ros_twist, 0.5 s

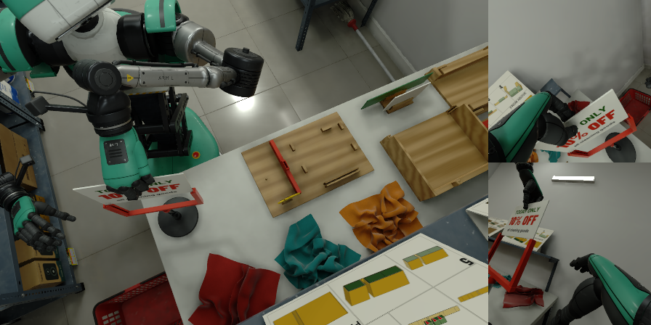R 562 -95 1044, 42 74 -52, 54 26 80, 96, tips 15 -12 123, 21 106 124, 4 106 125, -13 107 122, -28 104 102. L 523 156 1248, 7 -2 -100, -99 -8 -7, 0, tips 15 -37 124, 24 -52 126, 6 -52 126, -10 -41 62, -21 -40 56. Base. Camera 687 364 1791, -33 3 -94, 9 100 0

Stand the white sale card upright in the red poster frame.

right_twist: {linear: {x: 0.000, y: 0.000, z: 0.000}, angular: {x: 0.00, y: 0.00, z: 0.00}}
right_gripper: {position: 0.096}
right_thumb: {thumb_x: 0.000, thumb_y: 0.000, thumb_z: 0.000}
right_index: {index_x: 0.000, index_y: 0.000, index_z: 0.000}
right_middle: {middle_x: 0.000, middle_y: 0.000, middle_z: 0.000}
right_ring: {ring_x: 0.000, ring_y: 0.000, ring_z: 0.000}
right_little: {little_x: 0.000, little_y: 0.000, little_z: 0.000}
left_twist: {linear: {x: 0.000, y: 0.000, z: -0.017}, angular: {x: 0.00, y: 0.00, z: 0.00}}
left_gripper: {position: 0.000}
left_thumb: {thumb_x: 0.000, thumb_y: 0.000, thumb_z: 0.000}
left_index: {index_x: 0.000, index_y: 0.000, index_z: 0.000}
left_middle: {middle_x: 0.000, middle_y: 0.000, middle_z: 0.000}
left_ring: {ring_x: 0.000, ring_y: 0.000, ring_z: 0.000}
left_little: {little_x: 0.000, little_y: 0.000, little_z: 0.000}
cmd_vel: {linear: {x: 0.000, y: 0.000}, angular: {z: 0.000}}
